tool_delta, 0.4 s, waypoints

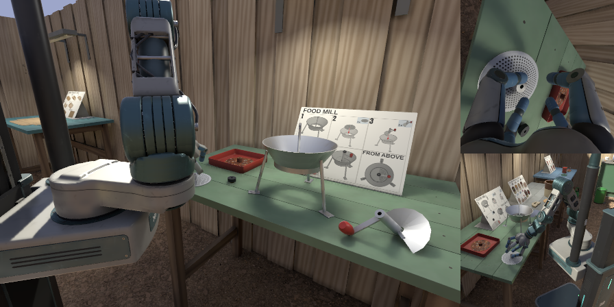R -151 310 888, 13 72 68, 79 -49 37, 57, tips 0 -38 158, 37 0 158, 0 38 157, -38 0 157. Base. Camera 373, 0 29 96, 100 1 0

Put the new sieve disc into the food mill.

R488489517500500500499t500500499i500500500m500500500r499500501 B500500500
